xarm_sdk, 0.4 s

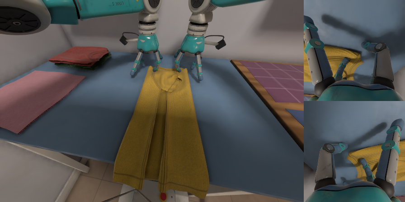R 578 -73 816, 3 1 -100, -48 88 -1, 47, tips 0 -30 123, 92 0 112, 0 31 123, -96 0 108. L 568 89 816, 2 -1 -100, 52 86 1, 48, tips 0 31 123, 96 0 109, 0 -31 123, -92 0 112. Base. Head 9 46. Camera 156 12 1030, 69 10 -72, 15 -99 0
right.set_servo_cartesian([577.8, -72.5, 816.1, -179.4, 1.9, -151.1])
right.set_gripper_position(320)
right.move_thumb(0.0, -30.3, 123.2)
right.move_index(92.2, 0.0, 112.1)
right.move_middle(0.0, 30.5, 123.0)
right.move_ring(-96.0, 0.0, 108.2)
left.set_servo_cartesian([567.9, 88.7, 815.6, 179.7, 1.1, 148.8])
left.set_gripper_position(321)
left.move_thumb(0.0, 30.5, 123.1)
left.move_index(96.1, 0.0, 108.7)
left.move_middle(0.0, -30.5, 123.1)
left.move_ring(-92.3, 0.0, 111.9)
base.move(0.0, 0.0, 0.0)
head.move(8.7, 45.9)

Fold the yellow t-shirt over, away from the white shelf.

right.set_servo_cartesian([578.6, -72.5, 812.6, -179.4, 1.9, -151.1])
right.set_gripper_position(321)
right.move_thumb(0.0, -30.4, 123.2)
right.move_index(95.7, 0.0, 108.5)
right.move_middle(0.0, 30.8, 123.1)
left.set_servo_cartesian([568.5, 89.4, 811.4, 179.6, 1.1, 148.9])
left.set_gripper_position(324)
left.move_thumb(0.0, 30.7, 123.1)
left.move_index(96.1, 0.0, 109.0)
left.move_middle(0.0, -30.1, 123.6)
left.move_ring(-96.3, 0.0, 108.0)
